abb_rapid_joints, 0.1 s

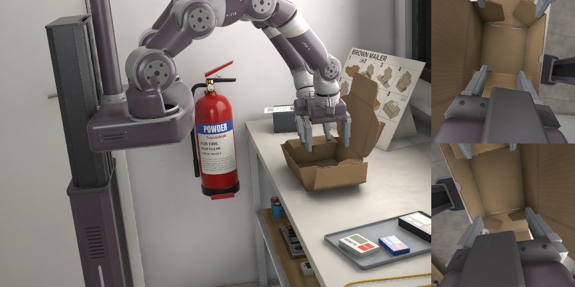R joints -18 48 23 72 12 36 -85, 511 -16 121, -1 13 -99, 100 5 0, 94. L joints 6 44 41 63 48 45 -135, 504 118 96, 1 -52 -85, -100 0 -2, 67. Torso joints 788. Base. Camera 160 -1659 676, 2 95 -30, 99 -6 -10
T_ROB_R: MoveAbsJ [-17.6,48.1,22.6,71.7,12.4,36.1,-85.0], vmax, fine, tool0;
T_ROB_R: g_MoveTo 94.0;
T_ROB_L: MoveAbsJ [5.9,44.4,41.3,63.2,47.7,44.8,-134.9], vmax, fine, tool0;
T_ROB_L: g_MoveTo 66.9;
Set_torso [788.0];
Set_base [0.0,0.0,0.0];

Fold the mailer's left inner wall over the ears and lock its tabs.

T_ROB_R: MoveAbsJ [-17.3,49.7,21.9,71.2,0.1,36.9,-75.8], vmax, fine, tool0;
T_ROB_L: MoveAbsJ [5.9,44.4,41.3,63.2,47.8,44.7,-135.1], vmax, fine, tool0;
Set_base [0.0,-0.1,0.0];
